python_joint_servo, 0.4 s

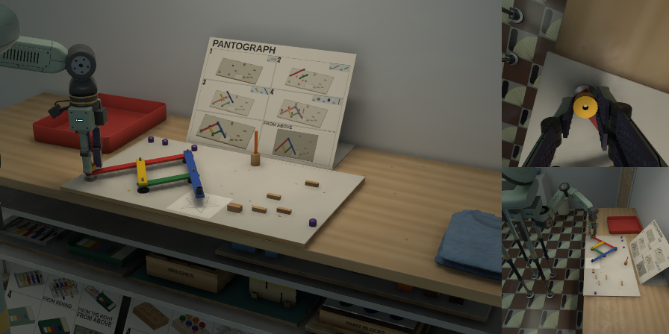R joints -64 112 91 121 71 78 -160, 634 9 57, 0 -1 -100, 97 26 0, 26. Torso joints 574. Base. Camera -768 -976 753, 85 35 -39, 38 -92 0
arm.servo_j([-1.112, 1.956, 1.587, 2.117, 1.241, 1.355, -2.799])
arm.gripper.move(0.026)
torso.move(0.574)
base.move(0.000, 0.000, 0.000)

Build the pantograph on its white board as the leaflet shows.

arm.servo_j([-1.110, 1.870, 1.538, 2.112, 1.290, 1.444, -2.124])
arm.gripper.move(0.018)
